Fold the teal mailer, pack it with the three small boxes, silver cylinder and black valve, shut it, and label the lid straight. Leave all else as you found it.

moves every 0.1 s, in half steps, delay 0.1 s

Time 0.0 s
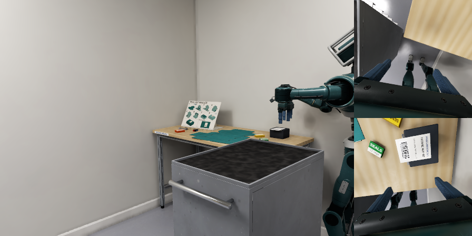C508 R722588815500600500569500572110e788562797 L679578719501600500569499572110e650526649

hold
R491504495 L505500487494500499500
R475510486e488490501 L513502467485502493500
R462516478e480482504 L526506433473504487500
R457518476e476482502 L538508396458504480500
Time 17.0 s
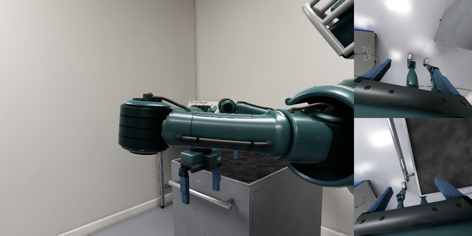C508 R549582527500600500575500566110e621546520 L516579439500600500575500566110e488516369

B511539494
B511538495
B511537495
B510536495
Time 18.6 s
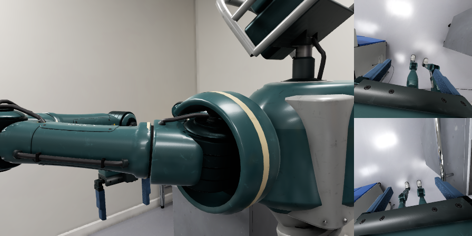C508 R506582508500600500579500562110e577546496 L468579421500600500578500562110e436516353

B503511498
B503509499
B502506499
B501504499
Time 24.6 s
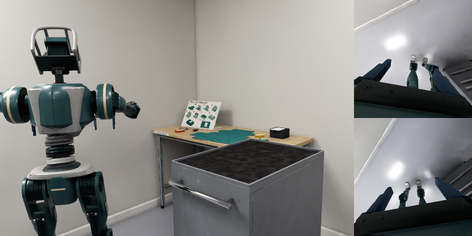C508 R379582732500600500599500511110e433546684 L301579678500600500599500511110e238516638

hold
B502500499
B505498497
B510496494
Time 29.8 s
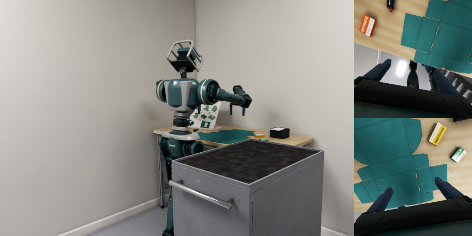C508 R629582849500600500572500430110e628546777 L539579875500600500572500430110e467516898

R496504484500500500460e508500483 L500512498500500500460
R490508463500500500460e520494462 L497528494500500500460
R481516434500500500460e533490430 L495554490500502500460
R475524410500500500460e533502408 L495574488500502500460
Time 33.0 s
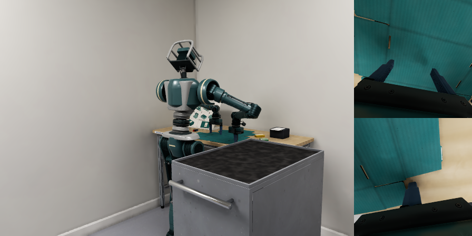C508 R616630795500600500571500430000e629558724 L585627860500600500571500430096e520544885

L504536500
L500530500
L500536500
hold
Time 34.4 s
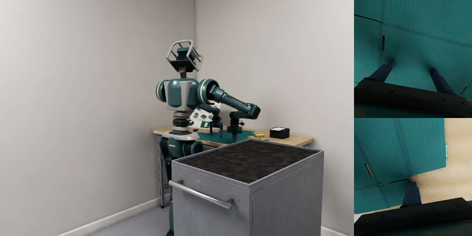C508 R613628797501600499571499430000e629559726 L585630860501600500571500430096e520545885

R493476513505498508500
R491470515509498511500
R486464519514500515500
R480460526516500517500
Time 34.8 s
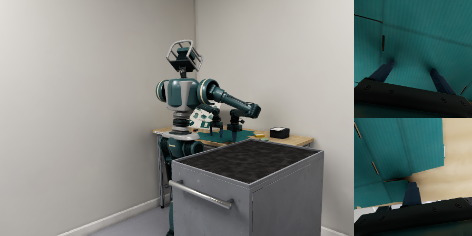C508 R613623798497600503571504430000e630557724 L585630860501600500571499430096e520545885

R471460533518500520500
R462466542520500522500
R451476551522500524500
R444490560522500524500
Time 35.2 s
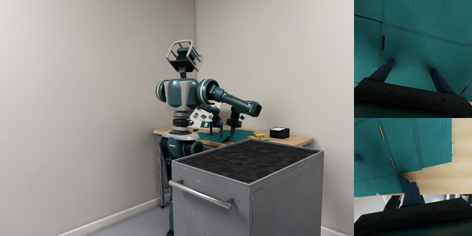C508 R608615802487598513570519431000e630555722 L585630860501600500571500430096e520545885

R444504562522500524500
R447516557522500524500
R451538553520500522500e488534517
R458550546514500517500 Le505510493
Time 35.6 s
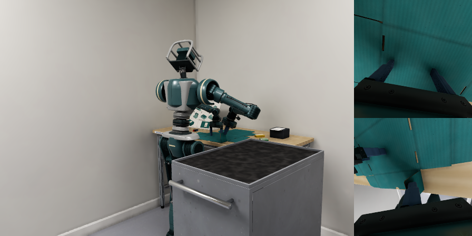C508 R596615814471591529565541436000e628561726 L585630860501600500571499430096e520545885

R473550533507500509500
R486538519
R500512504500500500500
R513480491
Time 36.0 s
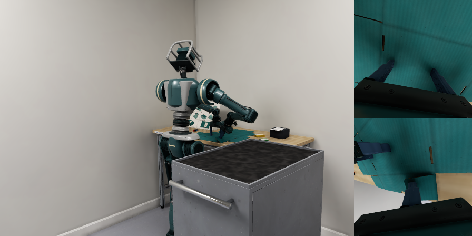C508 R589624821464586535562550440000e625567730 L585630860501600500571499430096e521544885

R532446477
R545426467
R562426474
R577442488
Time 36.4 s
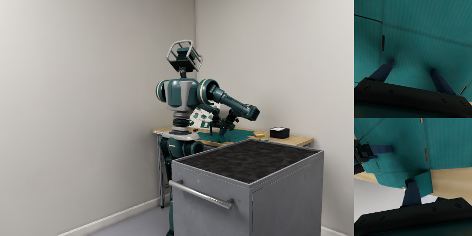C508 R594614817465587535562550439000e628560724 L585630860501600500571499430096e521544885

R592464517
R603484542
R610496559
R613502565498500498500
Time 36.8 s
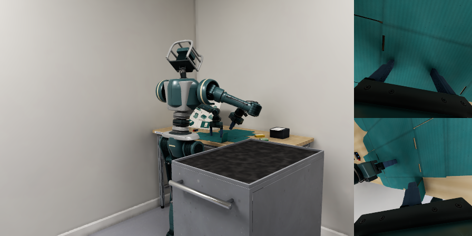C508 R614605820464586535562550440000e631556728 L585630860501600500571499430096e521544885

R609508562495500494500
R602516552489500487500
R590530537478500476500
R579542522469500467500
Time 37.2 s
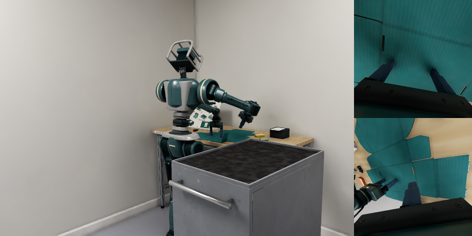C508 R634605830467589532564546438000e632556741 L585630860501600500571500430096e521544885

R569552511464500459500
R561558504464502459500e495486569
R546566501471502469500
R532570499482500480500
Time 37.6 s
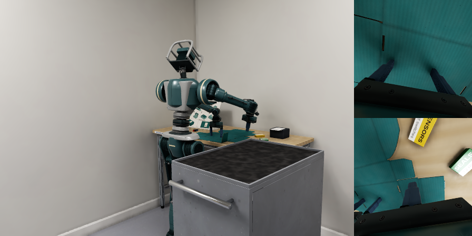C508 R648615832490599509571513431000e632553756 L585630860501600500571499430096e521544885

R518566498491500489500
R508554501
R504538502
R502524504
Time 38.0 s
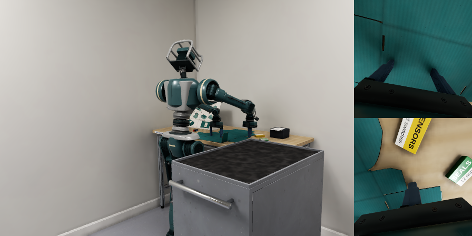C508 R652628832500600500571500430000e629557763 L585630860501600500571499430096e521544885

R504514502
hold
R504504502
hold
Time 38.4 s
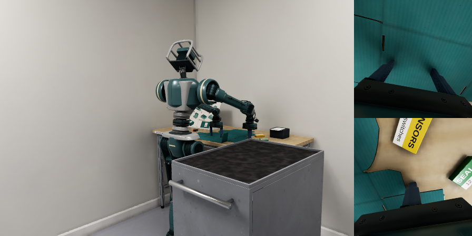C508 R651630832500600500571500430000e629558763 L585630860501600500571499430096e521544885

hold
hold
R504504504
R507506505
R507508505
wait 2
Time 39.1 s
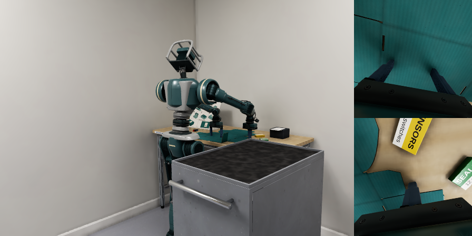C508 R652630832500600500571500430000e628558763 L585630860501600500571499430096e521544885

R497506510
R489504515
R486504518
R489502513
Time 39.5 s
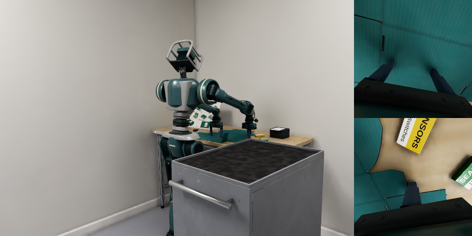C508 R650629834500600500571500430000e628558765 L585630860501600500571499430096e521544885

R495500509
R495496509
R495492509
R495486509
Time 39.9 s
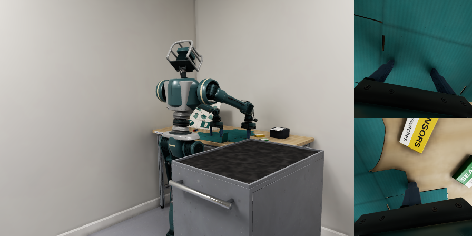C508 R650628834501600500571499430000e628557765 L585630860501600500571499430096e521544885

R493478511505500508500
R489474513509500511500
R484468518512498515500
R478464524514498517500
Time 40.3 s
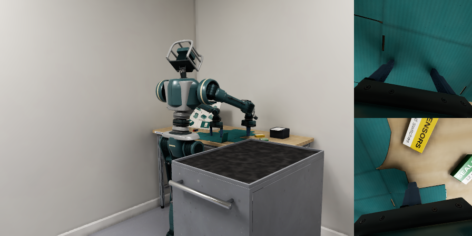C508 R649623835498600504571504429000e629556763 L585630860501600500571500430096e521544885

R469466533516498521500
R462470542520500522500e504498496
R451480551520500524500
R443494558520500524500
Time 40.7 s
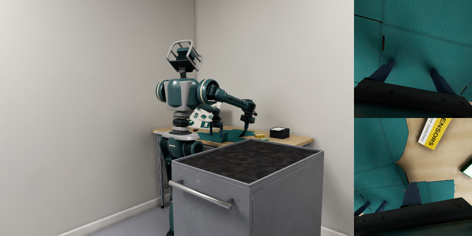C508 R643614841485598516569522431000e631555761 L585630860501600500571499430096e521544885

R444506560522500524500
R445520558524500524500
R451540553520500522500
R458554546514500517500
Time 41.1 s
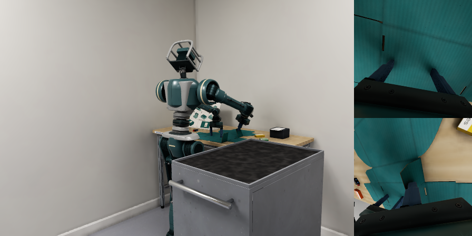C508 R631616853469590531564544437000e628560764 L585630860501600500571499430096e521544885

R471554533
R486540519
R502510504
R515478490
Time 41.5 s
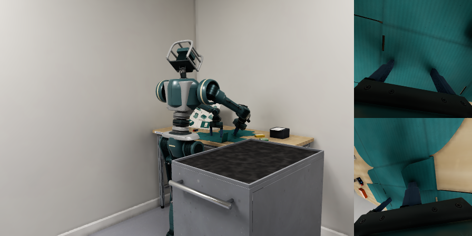C508 R625624858465587535562550439000e622565769 L585630860501600500571499430096e521544885

R533444473
R546422457e537464450
R550426435e539464432
R544446415e531474412
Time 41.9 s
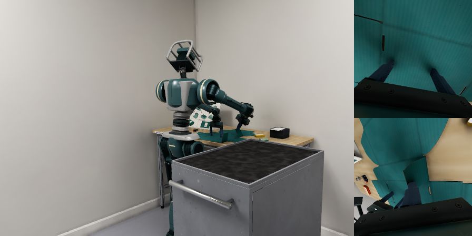C508 R632611851465587536562550439000e627561762 L585630860501600500571499430096e521544885

R534474394498500500500e524484397
R528496381494498497500
R532520376482498486500
R540534379473500475500
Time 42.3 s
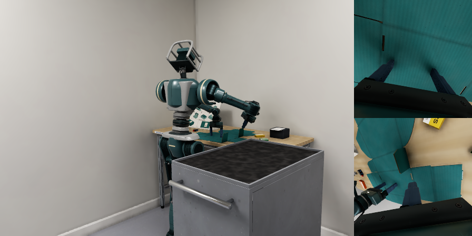C508 R638606827468589533563546438000e632557741 L585630860501600500571499430096e521544885

R547550385462500466500
R552558392458500460500
R544568417465500467500
R533574444476500478500
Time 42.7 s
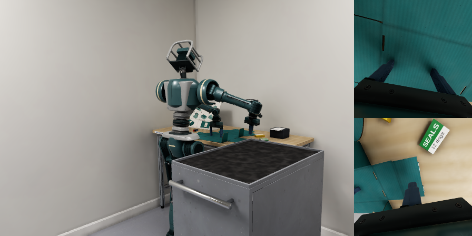C508 R647615803493599508571511430000e633552728 L585630860501600500571499430096e521544885

R519570472487500489500
R509558493
R504542502
R502526504
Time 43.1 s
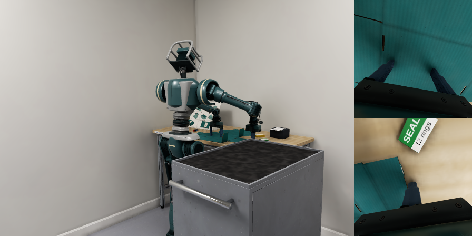C508 R650628797500600500571500430000e631555728 L585630860501600500571499430096e521544885

hold
R502510502
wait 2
R499506506
R493504513
R488504517
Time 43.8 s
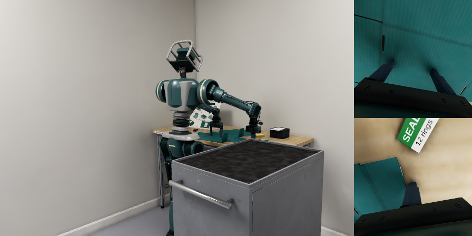C508 R650629798500600500571500429000e631557729 L585630860501600500571499430096e521544885

R489502515e503496508
R495500511
R495496511
R495488511502498502500
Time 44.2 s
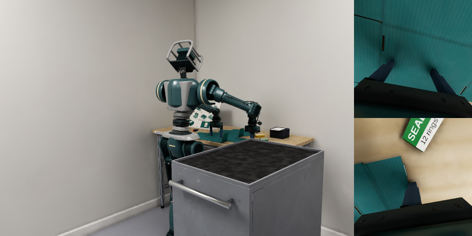C508 R648629799500600499571499429000e631556730 L585630860501600500571500430096e521544885

R495482511
R493476513505498506500
R489470515507500507500
R484464520509500511500
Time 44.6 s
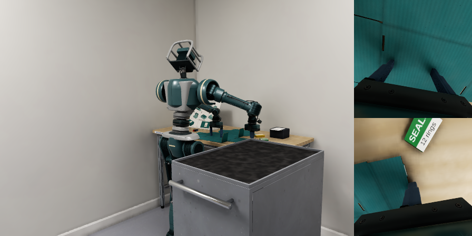C508 R648625800500600501571501430000e632554728 L585630860501600500571500430096e521544885

R478460524511500513500
R471460533514498515500
R462462542514498517500
R449470553516498519500
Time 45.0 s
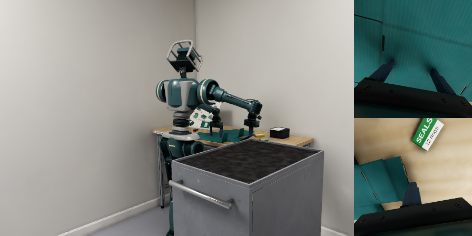C508 R644615803493599508571511430000e633552727 L585630860501600500571499430096e521544885

R440482562516500519500
R436500567516500519500
R440512564518500518500
R444532560516500517500
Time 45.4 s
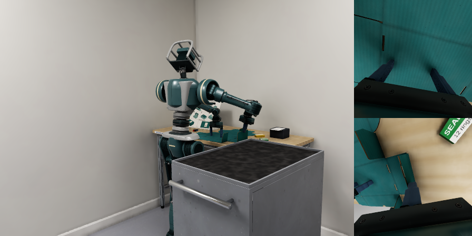C508 R633611814482597518569525432000e632555731 L585630860501600500571499430096e521544885

R453540551512500515500 L498534500
R480514524e497508510 L498522500
R510476497502500504500e507482489 L498504500
R532450475 L498470502
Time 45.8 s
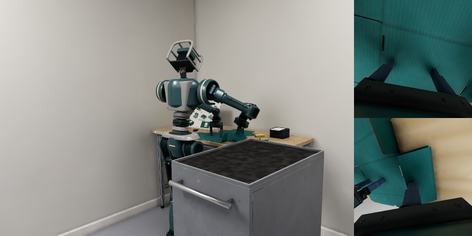C508 R624616823473593526566537435000e630560735 L585630860501600500571499430096e521544885

R533444469500500500540 L496430504
R504458496500500500540 L491404513
R463484534500500500540 L482406526
R429500571500500500540 L473430553
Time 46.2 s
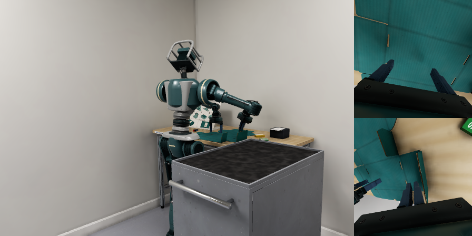C508 R628606819473593526566538435011e632554731 L585618861501600500571500430096e518537888

R408504590500502500540 L466456578500502500460
R414508583496512500540 L460480598500500500460
R436512563492528499540 L457496611500500500460
R464518538488548499540 L463510614500500502460
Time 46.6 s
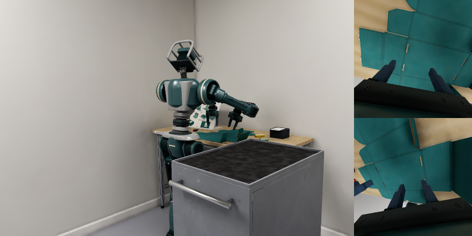C508 R612607836474593526563537432047e631560747 L578607877501600500571499430082e507530894

R484522518484562500540e491510529 L471522609500500502460
R497528506480570500500 L486542598500500500460
R500526504480574500500 L496560585500500500460
R498528502480574500500 L502574560500500500460
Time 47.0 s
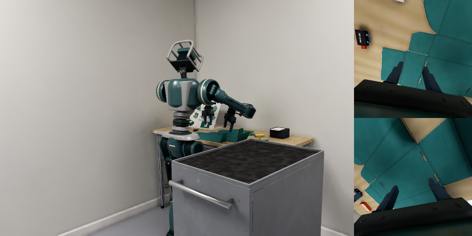C508 R607611841487596523523525406087e627564756 L572613902500600500571500430042e501535896

R498528502480574500500 L504578538502500500463
R498526500480574500500 L504568518
R496526500480572500500 L503552506
R496526500480570500500e479514534 L500534500
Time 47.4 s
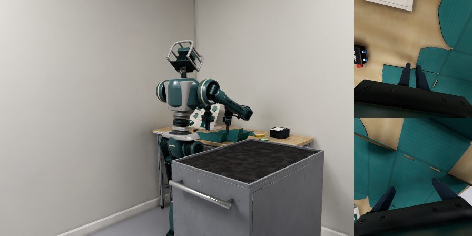C508 R607616842496599514477513404096e624567761 L572626909500600500571500430010e504542894

R496528502482566500500e479512532 L502520498
R496534502486552499500
R496544500490536499500
R498548500496518498500 L500504500
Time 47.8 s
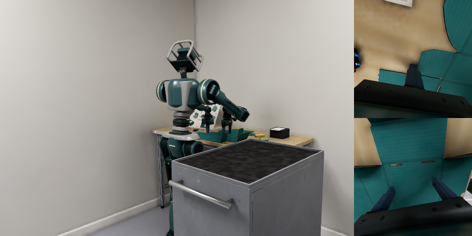C508 R606624842499600501434501425096e618571768 L572630910500600501571500430000e506544893

R500544500500506500500
R502532500
R502528500500500500500
L502504500
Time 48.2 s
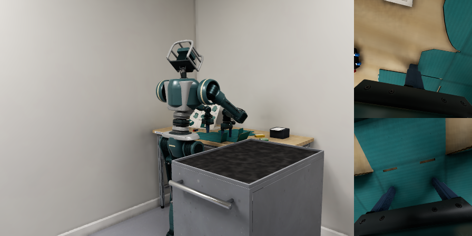C508 R605629842500600500430500429096e617573768 L572630909501600501571500430000e506544892

hold
L502504500498500500500
hold
hold
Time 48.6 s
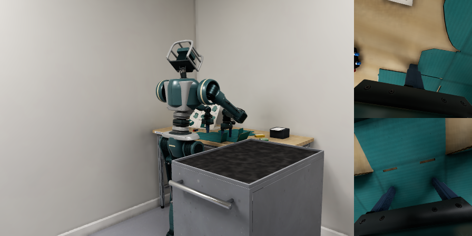C508 R605629842500600500430500429096e617573768 L572630909501600500571500430000e506544892

L506500501
L510498501
L514498499
L518498494
L517496492
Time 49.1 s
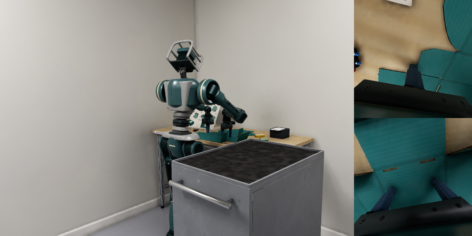C508 R605629842500600500430500429096e617573768 L572630909500600500571500430000e506544892

L515492492498502498500
L515488490
L515482490
L517476488493502495500
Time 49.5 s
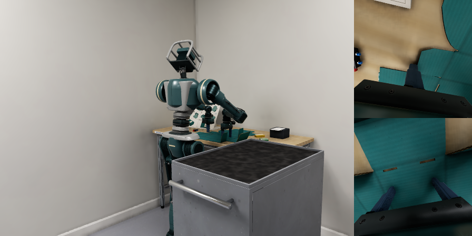C508 R606629842500600500429500429096e617573768 L573629909499600501571501429000e507543892

L519470486489502489500
L522464482486502485500
L528462475484502483500
L537464466482500482500
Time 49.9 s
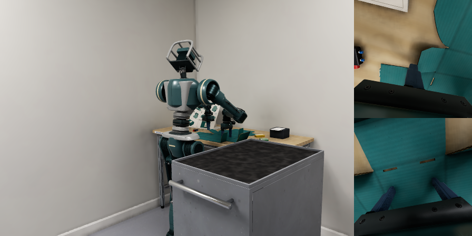C508 R606629842500600500429500429096e617573768 L575621907506600495570492429000e503540894

L544470459480500480500
L553480450478502478500
L555486450476500478500
L559502446476500476500
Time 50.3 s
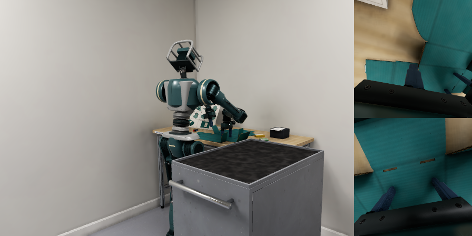C508 R606629842500600500429500429096e617573768 L582615900518597483568475431000e502541895

L559518446476500476500
L553538450480500480500
L546552459486500485500
L533554473493500493500
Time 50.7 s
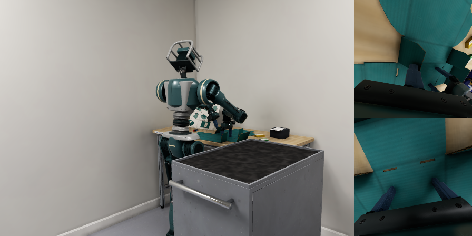C508 R606629842500600500429500429096e617573768 L593618888533589468562454437000e505548892

L521540486
L504510500e506498499
L491480513e487480513
L475446529
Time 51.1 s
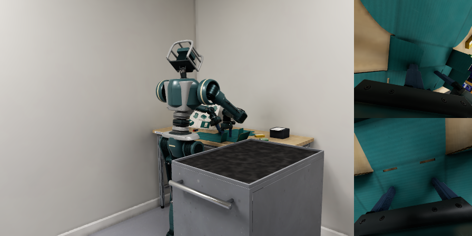C508 R606629842500600500429500429096e617573768 L598625884536587465561450438000e509553888

L462428538
L445426534
L429440517
L413462491
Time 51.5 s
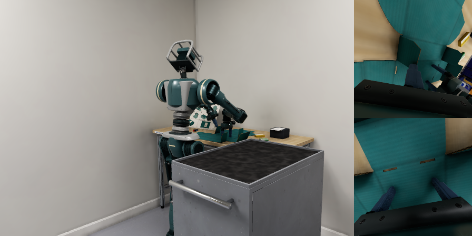C508 R606629842500600500429500429096e617573768 L588609891536587465561450438000e494543896

L402484468
L395498450
L394504444
L396510446503502506500e409478493
